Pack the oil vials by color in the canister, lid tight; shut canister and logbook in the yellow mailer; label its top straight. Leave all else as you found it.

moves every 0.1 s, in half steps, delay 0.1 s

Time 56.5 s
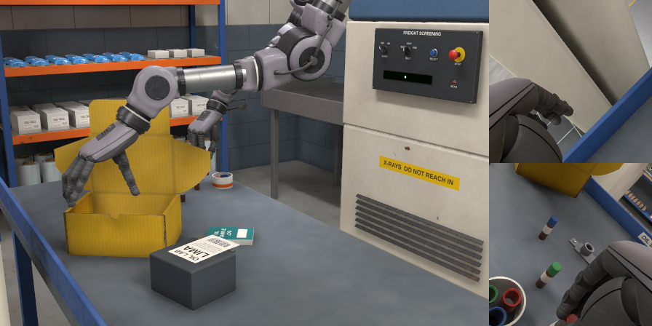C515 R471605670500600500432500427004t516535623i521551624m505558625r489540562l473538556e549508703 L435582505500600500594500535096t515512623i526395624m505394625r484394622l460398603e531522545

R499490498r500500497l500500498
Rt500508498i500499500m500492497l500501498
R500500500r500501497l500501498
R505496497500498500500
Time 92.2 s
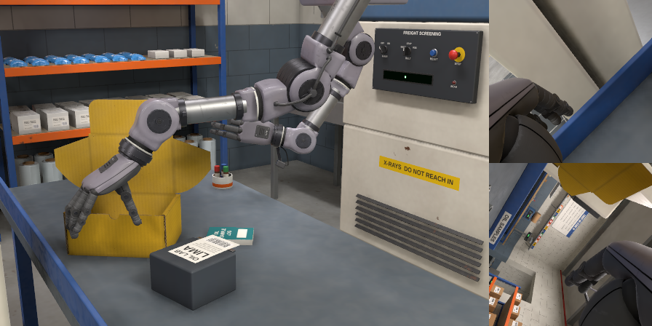C515 R487582656423492563440476423085t515496625i525595627m505597625r489540566l473538560e580528673 L435596505500600500594500535096t515512623i526395624m505394625r484394622l460398603e531538545

R500450500t500499500i501505498m500501500r500499500l500500501e504454502 L500450500e501458502
R501452502i500502499m500502500r500500501l500500501e504456502 L500454500e500458500
R501456502t500496499r500500501e501458502 L500458500e500458500
R500466500i500503498e496462498 L500464500e499458498
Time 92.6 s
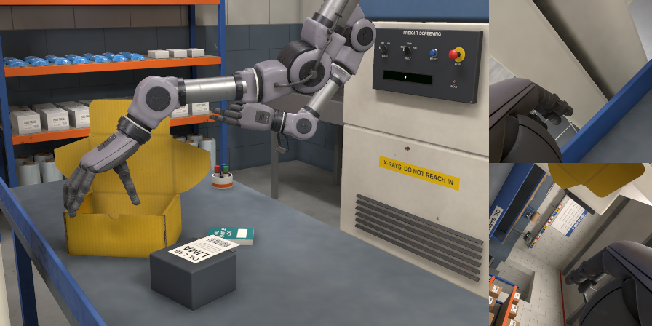C515 R487572656423492563440476423084t515497625i525596627m505597625r489540566l473537560e581518674 L435586505500600500594500535096t515512623i526395624m505394625r484394622l460398603e531529545

R499482498i500504498e491476494 L500482500e499466498
hold
Rt500503501i501507498m500498500
Rt500499500i501508498m500501500
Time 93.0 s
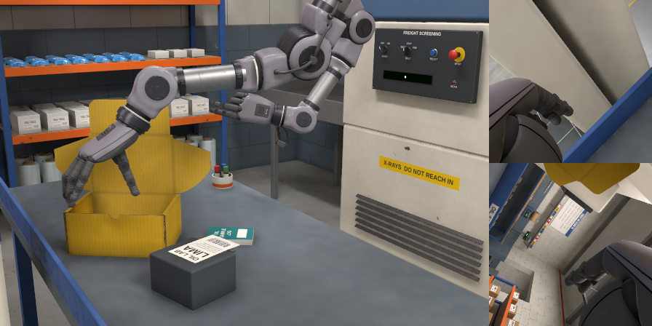C515 R487569656423492563440476423084t515497624i525595627m505597625r489540566l473538560e580512673 L435583505500600500594500535096t515512623i526395624m505394625r484394622l460398603e531522545

Rt500499500i500504498m500501500
Ri500501499m500501500
R488484489498500497500i500497500
R469464474495500492500t500504500i500500501m500498500l500500499
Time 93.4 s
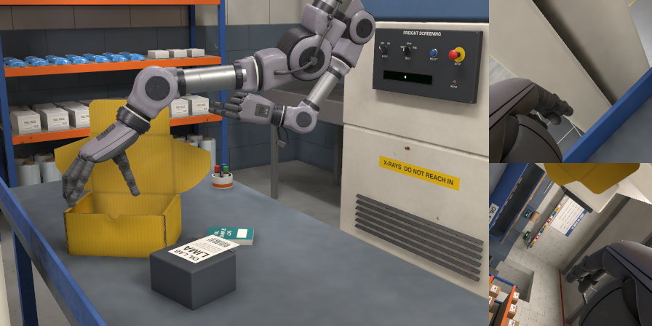C515 R487568655423493563440476423087t515496625i525599626m505598625r489540566l473538560e580513673 L435583505500600500594500535096t515512623i526395624m505394625r484394622l460398603e531522545

R447458472486498478500t500510501i500498501m500495500r500500498l500500498
R428466480476496463500t500499500i500501500m500501500r500500499l500500499
R419478492469496456500i500498499m500502500r500500501l500500501
R424496504468494454500r500500501l500500501
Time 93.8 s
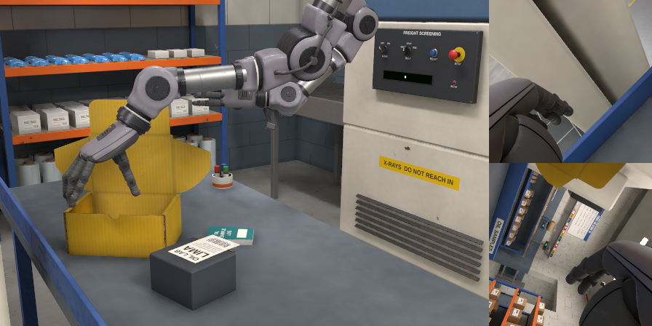C515 R474562651423517562436479426082t515500625i525599626m505596625r489540565l473538558e582510674 L435583505500600500594500535096t515512623i526395624m505394625r484394622l460398603e531522545

R435510511470494457500
R441516516472496461500
R450518518475496464500
R458520520479496468500
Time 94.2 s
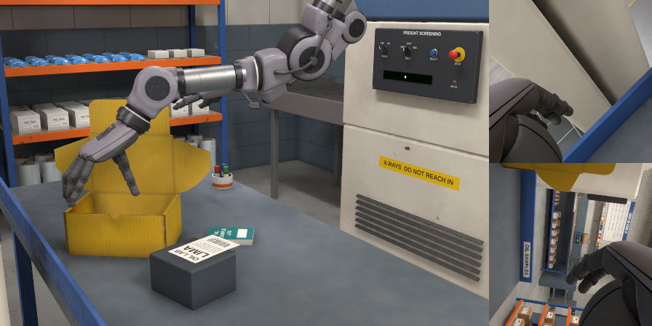C515 R461565653432552551433483428085t515497625i525597625m505597625r489540566l473538559e575512681 L435583505500600500594500535096t515512623i526395624m505394625r484394622l460398603e531522545

R467520519484498475500
R471520518486500478500
R472522520486500478500
R467530526483498473500
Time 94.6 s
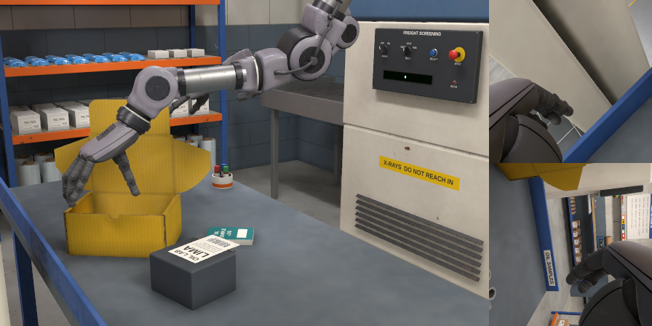C515 R454570656442570542432486428085t515497625i525597625m505597625r489540566l473538559e570515681 L435583505500600500594500535096t515512623i526395624m505394625r484394622l460398603e531522545

R465540530479498468500
R464544533478498466500
R460554542475498461500
R459564550474496460500
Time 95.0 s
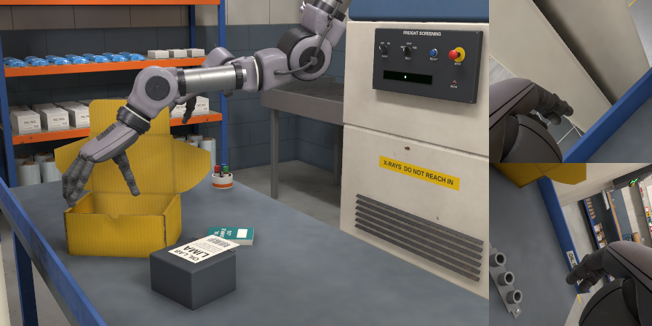C515 R447579662459587528431491428085t515497625i525597625m505597625r489540566l473538559e558516688 L435583505500600500594500535096t515512623i526395624m505394625r484394622l460398603e531522545

R461572558473496458500
R470576560474498460500
R479582563476498463500
R488582562481498470500
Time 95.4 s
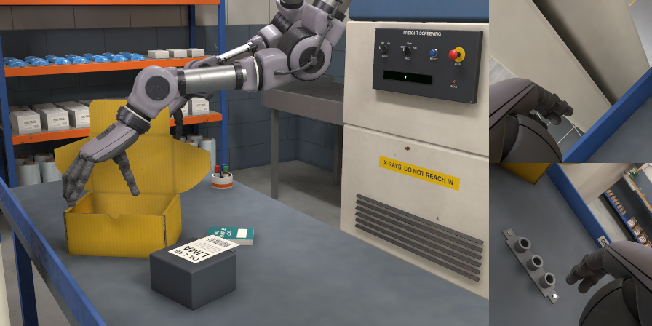C515 R440596675487599510431498427085t515497625i525597625m505597625r489540566l473538559e536513700 L435583505500600500594500535096t515512623i526395624m505394625r484394622l460398603e531522545

R498570553484500479500
R506554539491500489500
R510532522
R505512508499500498500
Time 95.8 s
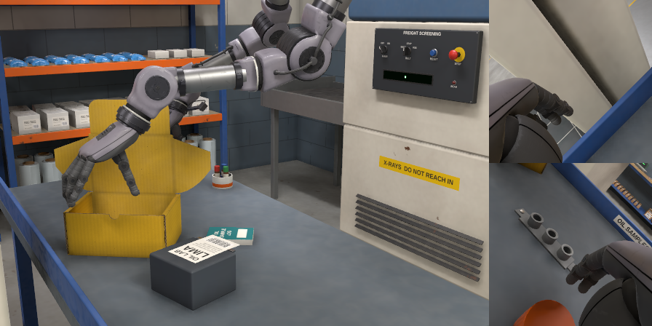C515 R440610685499600500432500427085t515497625i525597625m505597625r489540566l473538559e521513698 L435583505500600500594500535096t515512623i526395624m505394625r484394622l460398603e531522545

hold
R500500500
Ri500499500m500499500
R502510499t500503500i500495500m500496500
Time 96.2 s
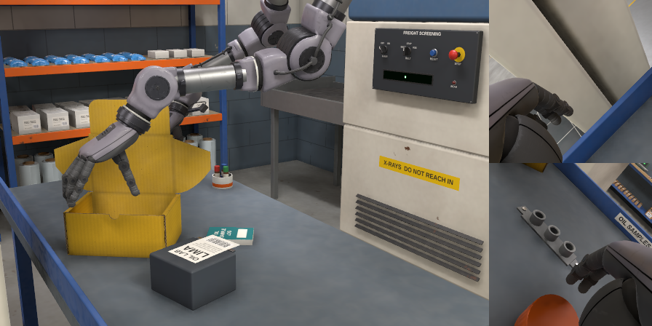C515 R441610685500600500432500427085t515497625i525597625m505597625r489540566l473538559e520514698 L435583505500600500594500535096t515512623i526395624m505394625r484394622l460398603e531522545

R502522499502500499500t500504500i499495500m500495500
R501528497t500504500i499495500m500495500
R501530497t500504500i499495500m500495500
R500524500t500503500i499495500m500495500
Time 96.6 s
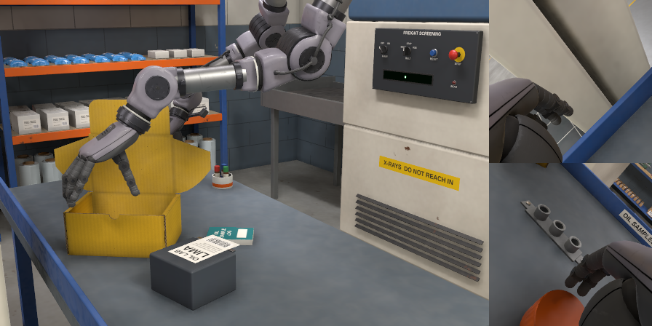C515 R441615685500600500432500427075t515501625i525591625m505592625r489540566l473538559e518515694 L435583505500600500594500535096t515512623i526395624m505394625r484394622l460398603e531522545

R500516500t500503500i500495500m500495500
R500508500t500503500i500495500m500495500
Rt500503500i500495500m500495500
Rt500503500i500495500m500495500
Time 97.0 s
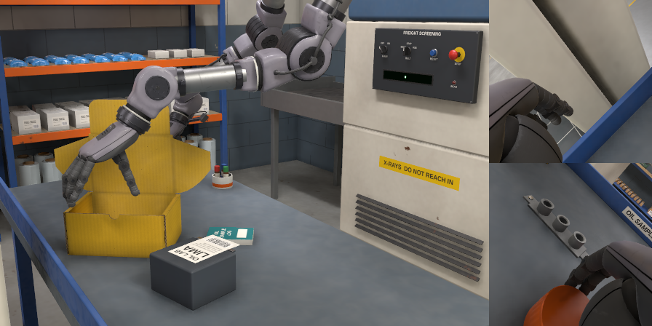C515 R441618685500600500432500427065t515504625i524585625m505585625r489540566l473538559e515517691 L435583505500600500594500535096t515512623i526395624m505394625r484394622l460398603e531522545

Rt500499500i500499500m500495500
R500496500t500509500i500496500m500496499r500500499
R500492500t501525498i499489499m500491498r500500497l500500498
R499486503t502539494i499483498m500485496
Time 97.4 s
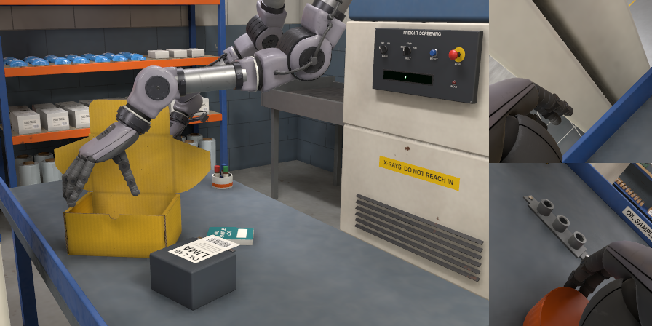C515 R441618685500600500432501427062t515505625i524582625m505583625r489540565l473538559e516517692 L435583505500600500594500535096t515512623i526395624m505394625r484394622l460398603e531522545

R499478503t503538493i499482497m500483496r500500497l500500497
R500474500t503539492i498479497m500480495r500500497
R500474500l500500498
R500482500r500500497l500500498
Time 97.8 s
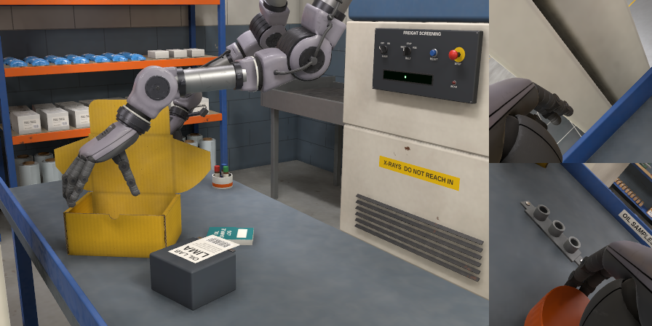C515 R441613685500600501432501427060t514508625i524582625m505583625r489540561l473538556e518515695 L435583505500600500594500535096t515512623i526395624m505394625r484394622l460398603e531522545

R500492500t504538492l500500498
Rr500501497l500501498
hold
Rr500501498l500501498
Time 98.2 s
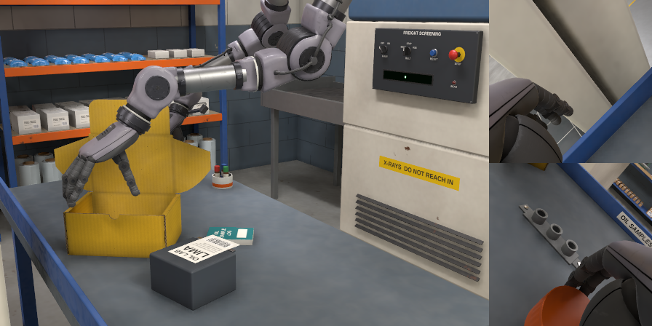C515 R441611685500600501432501427060t515508624i524582625m505583625r488541558l473538554e520514697 L435583505500600500594500535096t515512623i526395624m505394625r484394622l460398603e531522545

R513488491500486500500
R532472479500466500500
R554464470500446500500r500501499l500501499
R570464460500430500500
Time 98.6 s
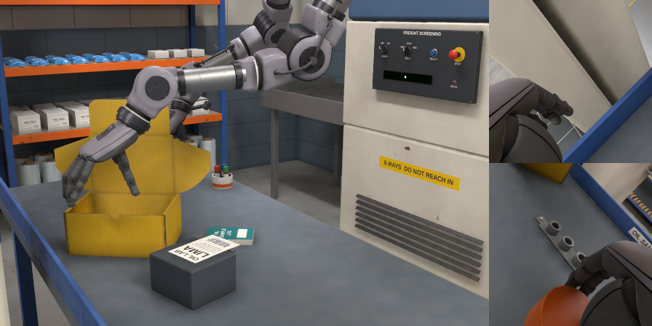C515 R446607682500600501445501417060t515508624i524582625m505583625r488541557l473539552e522513699 L435583505500600500594500535096t515512623i526395624m505394625r484394622l460398603e531522545

R577468453499420498500
R580472451499416498500
R579478452499416498500
R581482453499416498500
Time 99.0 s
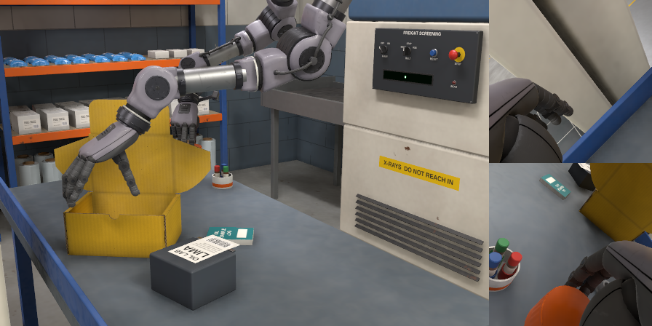C515 R462601672499600501500501400060t515508624i524582625m505583625r488542556l472540551e526509704 L435583505500600500594500535096t515512623i526395624m505394625r484394622l460398603e531522545

R581488453499416498500
R580492454499418498500
R567500460499432498500
R547510470502450499500
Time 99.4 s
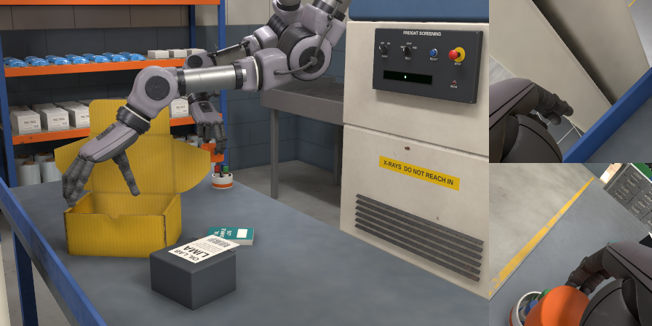C515 R479598662499600500557500418060t515508624i524582625m505583625r488542556l472540551e532515698 L435583505500600500594500535096t515512623i526395624m505394625r484394622l460398603e531522545

R527510483502470499500
hold
hold
R500500500
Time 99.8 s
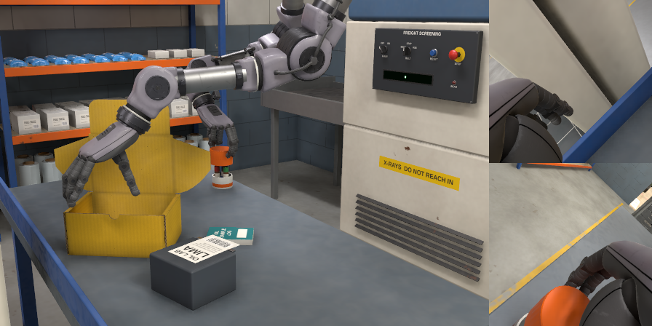C515 R484600659499600500571501430060t515508624i524582625m505583625r488542556l472540551e536520690 L435583505500600500594500535096t515512623i526395624m505394625r484394622l460398603e531522545

hold
hold
R503514501
R506528501500498500500
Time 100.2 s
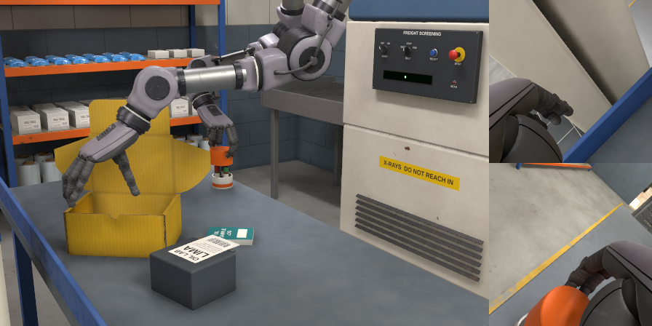C515 R484600659499600500571501430060t515508624i524582625m505583625r488542556l472540551e536520690 L435583505500600500594500535096t515512623i526395624m505394625r484394622l460398603e531522545

R504534500
R502534499
R498528501
R500522500t505538492r500501500l500501499
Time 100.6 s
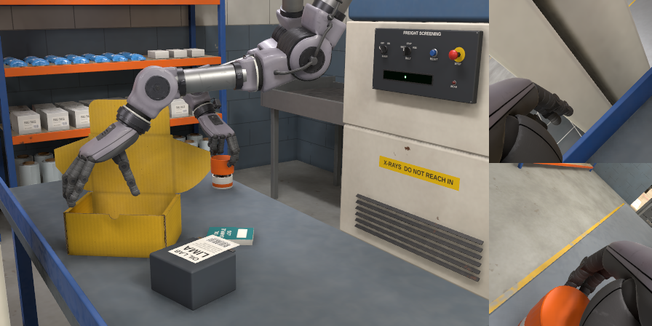C515 R485608659500600500572500430060t515508624i524582625m505583625r488542556l472540551e535522685 L435583505500600500594500535096t515512623i526395624m505394625r484394622l460398603e531522545

R500518500
R500516500500504500500
R500512500500524500500
R502514499500548500500
